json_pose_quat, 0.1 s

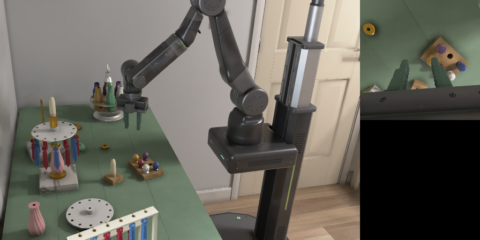R 514 -60 155, -2 -4 -100, -88 48 0, 37. Base. Camera 785 1353 867, -28 -86 -43, -96 29 6
{"arm": {"position": [0.514, -0.060, 0.155], "rotation": [0.018, 0.511, -0.859, 0.013], "gripper": 0.037}, "base": [0.000, 0.000, 0.000]}

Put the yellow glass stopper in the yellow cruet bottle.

{"arm": {"position": [0.511, -0.024, 0.123], "rotation": [0.007, 0.514, -0.858, 0.002]}}
